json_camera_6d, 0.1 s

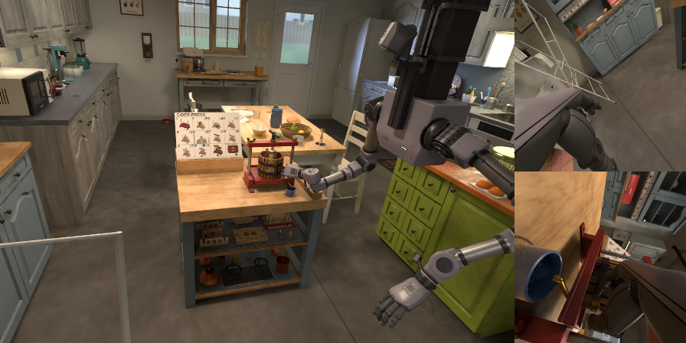R 182 9 1856, -9 -6 99, -98 -18 -10, 18, tips 15 23 124, 22 69 125, 5 44 73, -11 40 65, -27 38 59. L 439 450 988, -7 90 43, 96 -5 26, 96, tips 15 12 123, 26 -105 124, 5 -106 125, -16 -106 122, -40 -102 103. Base. Camera 1653, 7 -90 -43
{"right": {"position": [0.182, 0.009, 1.856], "rotation": [-0.181, 0.983, 0.039, -0.979, -0.176, -0.102], "gripper": 0.018, "thumb": [0.015, 0.023, 0.124], "index": [0.022, 0.069, 0.125], "middle": [0.005, 0.044, 0.073], "ring": [-0.011, 0.040, 0.065], "little": [-0.027, 0.038, 0.059]}, "left": {"position": [0.439, 0.450, 0.988], "rotation": [-0.254, -0.438, 0.862, 0.964, -0.047, 0.260], "gripper": 0.096, "thumb": [0.015, 0.012, 0.123], "index": [0.026, -0.105, 0.124], "middle": [0.005, -0.106, 0.125], "ring": [-0.016, -0.106, 0.122], "little": [-0.040, -0.102, 0.103]}, "base": [0.000, 0.000, 0.000]}

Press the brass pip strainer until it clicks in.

{"right": {"position": [0.182, 0.005, 1.851], "rotation": [-0.181, 0.983, 0.039, -0.979, -0.176, -0.102], "gripper": 0.018, "thumb": [0.015, 0.023, 0.124], "index": [0.022, 0.069, 0.125], "middle": [0.005, 0.043, 0.074], "ring": [-0.011, 0.040, 0.066], "little": [-0.027, 0.038, 0.059]}, "left": {"position": [0.439, 0.450, 0.988], "rotation": [-0.254, -0.438, 0.862, 0.964, -0.047, 0.260], "gripper": 0.096, "thumb": [0.015, 0.012, 0.123], "index": [0.026, -0.105, 0.124], "middle": [0.005, -0.106, 0.125], "ring": [-0.016, -0.106, 0.122], "little": [-0.040, -0.102, 0.103]}, "base": [0.000, 0.000, 0.000]}
